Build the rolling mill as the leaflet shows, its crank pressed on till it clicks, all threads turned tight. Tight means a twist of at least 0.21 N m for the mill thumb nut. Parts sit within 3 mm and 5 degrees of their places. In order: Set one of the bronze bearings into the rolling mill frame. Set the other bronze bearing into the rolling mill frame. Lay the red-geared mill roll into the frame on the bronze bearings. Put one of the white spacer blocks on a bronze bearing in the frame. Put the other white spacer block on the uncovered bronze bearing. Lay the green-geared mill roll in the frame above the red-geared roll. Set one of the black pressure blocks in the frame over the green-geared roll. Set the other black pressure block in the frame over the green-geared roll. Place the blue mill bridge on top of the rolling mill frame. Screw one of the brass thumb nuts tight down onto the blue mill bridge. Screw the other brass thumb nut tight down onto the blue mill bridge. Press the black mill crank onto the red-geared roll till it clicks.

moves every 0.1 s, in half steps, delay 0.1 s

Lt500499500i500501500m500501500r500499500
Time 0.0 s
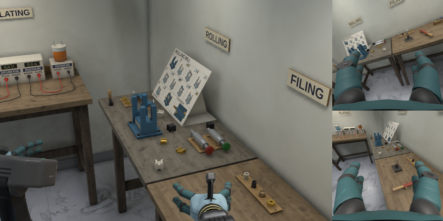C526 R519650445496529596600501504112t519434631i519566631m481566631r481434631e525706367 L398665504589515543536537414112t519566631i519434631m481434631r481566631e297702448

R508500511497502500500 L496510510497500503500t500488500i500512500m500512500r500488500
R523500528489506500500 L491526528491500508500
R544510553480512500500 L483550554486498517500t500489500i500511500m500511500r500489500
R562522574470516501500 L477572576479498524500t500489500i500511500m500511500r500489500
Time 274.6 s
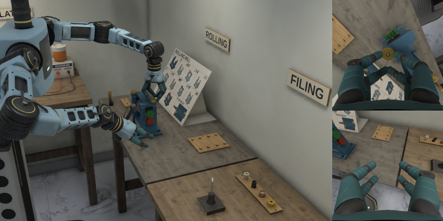C526 R475674558561564546560500420047t519469631i519532631m481531631r481469631e397612476 L485673646500600499406500534020t519519629i519483629m481495625r481505625e423609691

L501496496500548500500e511466489
L500496497500536500500
hold
hold
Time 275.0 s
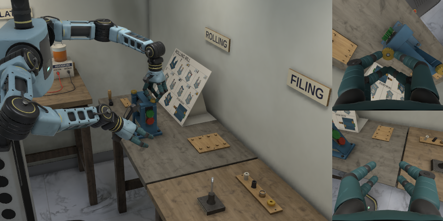C526 R475674558561564546560500420047t519469631i519532631m481531631r481469631e397612476 L486673645500600500416500554020t519519629i519483629m481495625r481505625e425605690

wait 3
Lt500484494i501527487m500517490r500483490
Lt500501500i500501500m500499500r500499500
Lt500502500i500498500m500498500r500502500
L496498501t500504500i500496500m500496500r500504500
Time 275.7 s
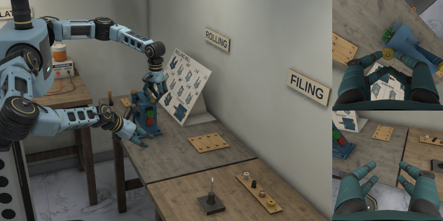C526 R475674558561564546560500420047t519469631i519532631m481531631r481469631e397612476 L486672645500600500417500556023t519520629i519481630m481494626r481506626e425605690

Lt500504500m500497500r500504500
Li500498499
Lt500499500
Li500499500m500496501r500504501
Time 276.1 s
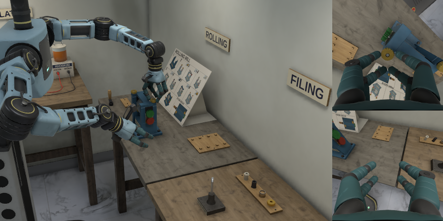C526 R475674558561564546560500420047t519469631i519532631m481531631r481469631e397612476 L486672645500600499417500556030t519523629i519478629m481490626r481510626e425605690

Lt499500501i500498501m500489503r500510503
Lt499502501i500497501m500487504r500512504
L497490500t499503501m500488504r500512504
L497472500t500502501i500498501m500492503
L497456500r500505502
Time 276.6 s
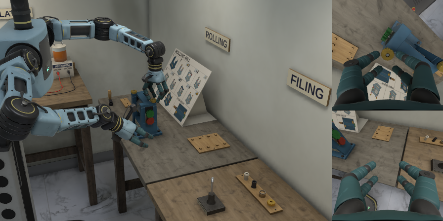C526 R475674558561564546560500420047t519469631i519532631m481531631r481469631e397612476 L486672645500600500418500557033t518525630i519475630m481478630r481522630e425604690

L497446503m500497501r500503501
L497452503r500502500
L497468503
hold
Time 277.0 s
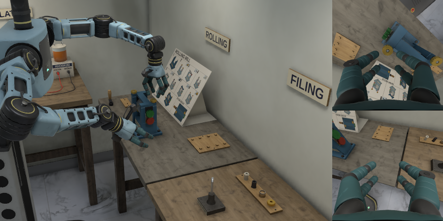C526 R475674558561564546560500420047t519469631i519532631m481531631r481469631e397612476 L486665645500600500418500557035t519526631i519474631m481475631r481525631e424601691

hold
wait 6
Lt500502501i500498501m500497501r500502501
Lt500512503i500488503m500488503r500512503
Lt500526503i500474503m500474503r500526503
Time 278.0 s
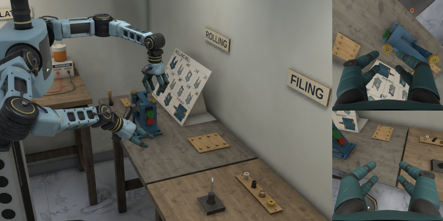C526 R475674558561564546560500420047t519469631i519532631m481531631r481469631e397612476 L486664645500600500417500556037t519527632i519473632m481473632r481527631e424601691

Lt500534500i500465500m500465500r500535500
Lt500529497i500469497m500469497r500531497
hold
hold
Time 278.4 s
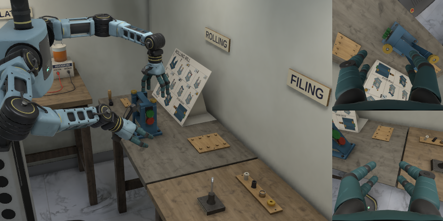C526 R475674558561564546560500420047t519469631i519532631m481531631r481469631e397612476 L486664645500600500417500557106t519562632i519440633m481440633r481560633e424601691

Lr500504499
hold
L489494514501498499500t500488500i500512500m500512500r500488500
L473488535504492499500
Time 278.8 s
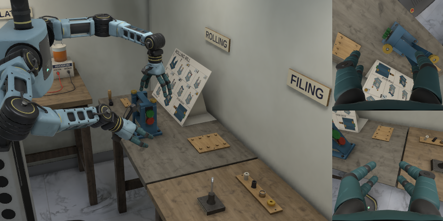C526 R475674558561564546560500420047t519469631i519532631m481531631r481469631e397612476 L485663645500600500417500556111t519563632i519436631m481436631r481564631e424601691

L453482563507486499500t500489500i500512500m500511500r500488500
L435484590510480499500t500490499i500511499m500510499r500489499e445478578
L420490610513476499500t500489498i500511499m500511500r500489499
L413500620514474497500t500489494i500511494m500511495r500488494
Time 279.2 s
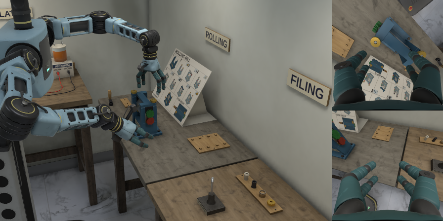C526 R475674558561564546560500420047t519469631i519532631m481531631r481469631e397612476 L477661657501600504413499549080t519548631i519451631m481450631r481549631e417598702

L410510623516472499500t500486486i500513487m500512489r500487487
L410518623516472499500t500484483i500517483m500516484r500483483
L410526623516472499500t500487486i500514485m500515484r500486485
L412530621516472499500t500491490i500511488m500512487r500489488
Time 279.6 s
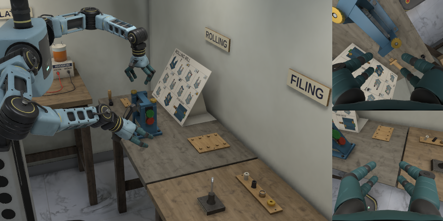C526 R475674558561564546560500420047t519469631i519532631m481531631r481469631e397612476 L464663676502599512407497535044t519529614i519469616m481468618r481531616e403598715

L410536620516472499500t500494495i500508493m500508491r500492493
L412540618516472499500t500498497i500502497m500502496r500498497
L412546618516472499500t500498499i500503498m500502498r500497498
L415548616517472497500t500499499i500503499m500503499
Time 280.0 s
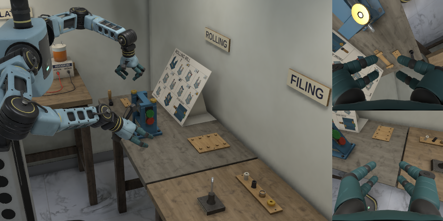C526 R475674558561564546560500420047t519469631i519532631m481531631r481469631e397612476 L451669695501598520402497521033t519524609i519475610m481474610r481525610e387600723

L416552614517472497500t500493496i500511494m500512494r500489494
L416556611517472497500t500496499i500504498m500505498r500495498
L416560611516472499500t500500501i500499500m500499500r500501500
L418564610516472499500t500503502
